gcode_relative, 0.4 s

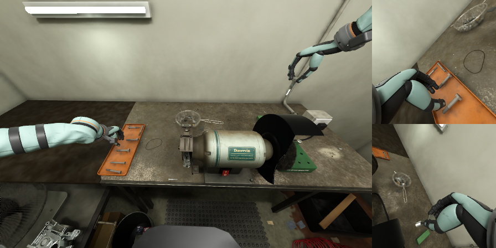R 520 -350 381, 0 0 -100, 91 42 0, 11, tips 14 28 104, 18 51 105, 3 53 105. L 471 333 85, 1 -1 -100, -100 -2 -1, 24, tips 13 -21 105, 17 -58 106, 3 -58 105. Base. Head 2 40. Camera 103 4 551, 73 2 -68, 3 -100 0

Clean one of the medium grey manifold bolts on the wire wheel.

T1 G91 G1 X-1.2 Y-82.1 Z-27.8 A0.1 B-0.5 C3.2 S0.5
T2 G91 G1 X0.0 Y3.8 Z-15.9 A-2.1 B1.7 C-0.2 S24.7
